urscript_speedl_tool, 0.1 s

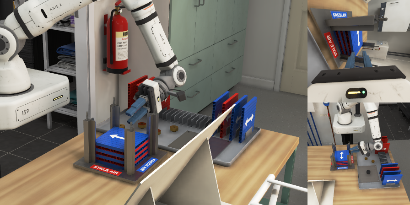R -52 539 1316, -57 34 -75, -15 -94 -31, 23. Base. Camera 643, 1 35 94, 100 -3 0

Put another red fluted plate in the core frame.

speedl(in_tool([-0.085, 0.074, -0.241, 0.30, 0.14, -0.20]), a=5)
rq_move(202)
set_base([0.000, 0.000, 0.00])
